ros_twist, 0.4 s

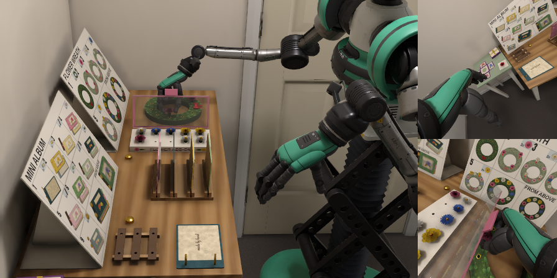R 547 -377 53, 0 32 -95, 100 0 0, 15, tips 15 25 124, 15 67 125, 6 45 63, -10 43 56, -22 42 51. L 360 474 326, 0 0 -100, -100 0 0, 96, tips 15 12 123, 21 -106 124, 4 -106 125, -13 -107 122, -28 -104 102. Base. Camera 630 1263 924, -12 -85 -52, -99 12 3

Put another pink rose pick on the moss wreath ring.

right_twist: {linear: {x: 0.000, y: 0.001, z: -0.019}, angular: {x: 0.00, y: 0.00, z: 0.00}}
right_gripper: {position: 0.000}
right_thumb: {thumb_x: 0.000, thumb_y: 0.000, thumb_z: 0.000}
right_index: {index_x: 0.000, index_y: 0.000, index_z: 0.000}
right_middle: {middle_x: 0.000, middle_y: 0.000, middle_z: 0.000}
right_ring: {ring_x: 0.000, ring_y: 0.000, ring_z: 0.000}
right_little: {little_x: 0.000, little_y: 0.000, little_z: 0.000}
left_twist: {linear: {x: 0.000, y: 0.000, z: 0.000}, angular: {x: 0.00, y: 0.00, z: 0.00}}
left_gripper: {position: 0.096}
left_thumb: {thumb_x: 0.000, thumb_y: 0.000, thumb_z: 0.000}
left_index: {index_x: 0.000, index_y: 0.000, index_z: 0.000}
left_middle: {middle_x: 0.000, middle_y: 0.000, middle_z: 0.000}
left_ring: {ring_x: 0.000, ring_y: 0.000, ring_z: 0.000}
left_little: {little_x: 0.000, little_y: 0.000, little_z: 0.000}
cmd_vel: {linear: {x: 0.000, y: 0.000}, angular: {z: 0.000}}
